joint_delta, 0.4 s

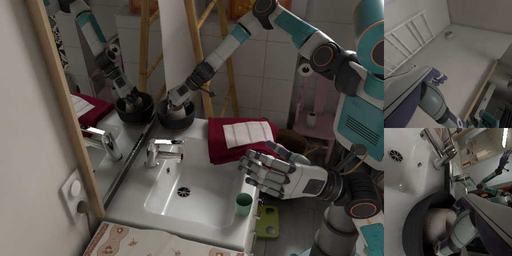R joints 38 102 -75 98 42 -15 27, 371 -640 76, 6 -43 -90, 99 14 0, 43, tips 16 3 122, 16 90 122, 7 32 70, -8 28 65, -17 31 56. L joints 31 16 -4 128 43 -41 71, 522 83 489, 35 -92 14, -82 -38 -43, 93, tips 15 10 122, 21 -103 119, 4 -105 123, -13 -106 119, -28 -101 98. Torso joints 473. Camera 887 495 989, -36 -69 -63, -87 49 -4

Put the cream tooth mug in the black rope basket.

R501500498499498502501513t500492500i500509498m500503511r500501507l499500508
